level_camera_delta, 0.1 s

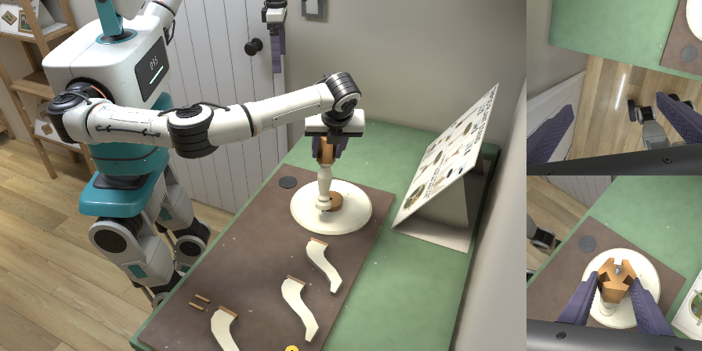R 113 637 882, -5 89 46, 100 7 -3, 48. L 10 554 1279, 0 100 0, -14 0 -99, 128. Base. Camera 1652, -5 62 78, 100 8 0

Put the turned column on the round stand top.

R508487508517496496490 L500500500 B500500500
